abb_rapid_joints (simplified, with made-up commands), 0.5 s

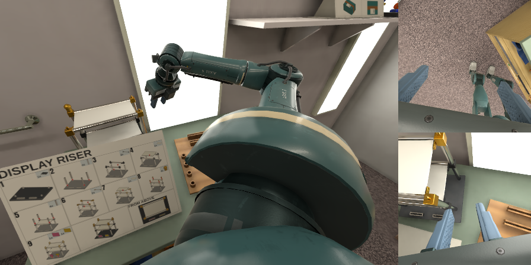R joints 76 93 -66 111 -105 72 36, 448 -501 287, 51 -16 -84, -29 -96 0, 36. L joints 119 68 -107 107 -77 97 -142, 415 339 300, 0 0 -100, 0 -100 0, 110. Torso joints 482. Base. Head -64 38. Camera 67 -78 572, 34 -71 -62, -90 -44 0
T_ROB_R: MoveAbsJ [75.6,93.1,-65.9,110.5,-104.8,72.2,36.3], v10, fine, tool0;
T_ROB_R: g_MoveTo 35.8;
T_ROB_L: MoveAbsJ [119.2,67.9,-106.7,107.1,-76.6,96.9,-141.6], v10, fine, tool0;
T_ROB_L: g_MoveTo 110.0;
Set_torso [481.8];
Set_base [0.0,0.0,0.0];
Set_head [-64.0,38.3];

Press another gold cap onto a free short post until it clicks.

T_ROB_R: MoveAbsJ [78.1,117.2,-76.5,115.5,-93.2,63.0,19.5], v300, fine, tool0;
T_ROB_L: MoveAbsJ [119.1,68.0,-106.7,107.2,-76.7,96.8,-141.5], v10, fine, tool0;
Set_torso [483.0];
Set_base [0.1,0.0,0.0];
